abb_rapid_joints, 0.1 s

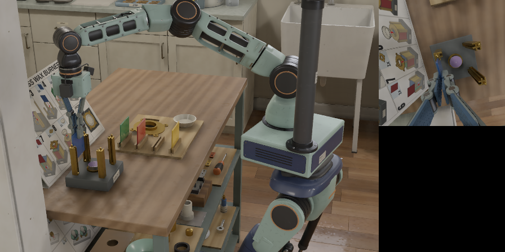R joints -17 60 56 57 -46 83 131, 516 415 158, -1 0 -100, -94 -35 1, 3. Torso joints 400. Base. Camera -626 1504 882, 51 -75 -42, -83 -56 -1
MoveAbsJ [-17.0,59.6,55.7,57.0,-45.7,82.7,130.8], vmax, fine, tool0;
g_MoveTo 2.9;
Set_torso [399.7];
Set_base [0.0,0.0,0.0];

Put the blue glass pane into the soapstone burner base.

MoveAbsJ [-16.4,61.2,55.5,58.8,-46.9,80.0,131.7], vmax, fine, tool0;
g_MoveTo 0.0;
Set_torso [400.5];
Set_base [-0.1,-0.2,0.0];
